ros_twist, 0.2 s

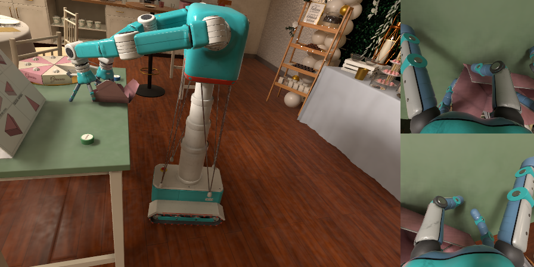R 519 10 817, 16 -17 -97, -73 -68 0, 22, tips 0 -18 123, 95 0 109, 0 18 123, -98 0 107. L 538 137 824, -23 0 -97, 41 -91 -9, 30, tips 0 18 120, 94 0 110, 0 -26 120, -94 0 110. Base. Camera 178 1215 1346, -14 -84 -52, -99 7 15

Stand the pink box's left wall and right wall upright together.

right_twist: {linear: {x: 0.000, y: 0.000, z: 0.004}, angular: {x: -0.01, y: -0.04, z: 0.00}}
right_gripper: {position: 0.022}
right_thumb: {thumb_x: 0.000, thumb_y: 0.000, thumb_z: 0.000}
right_index: {index_x: 0.000, index_y: 0.000, index_z: 0.000}
right_middle: {middle_x: 0.000, middle_y: 0.000, middle_z: 0.000}
right_ring: {ring_x: 0.000, ring_y: 0.000, ring_z: 0.000}
left_twist: {linear: {x: -0.027, y: -0.019, z: 0.025}, angular: {x: -0.08, y: 0.15, z: 0.04}}
left_gripper: {position: 0.000}
left_thumb: {thumb_x: 0.000, thumb_y: -0.025, thumb_z: -0.007}
left_index: {index_x: -0.018, index_y: 0.000, index_z: 0.013}
left_middle: {middle_x: 0.000, middle_y: 0.012, middle_z: 0.003}
left_ring: {ring_x: 0.012, ring_y: 0.000, ring_z: 0.007}
cmd_vel: {linear: {x: 0.000, y: 0.000}, angular: {z: 0.00}}
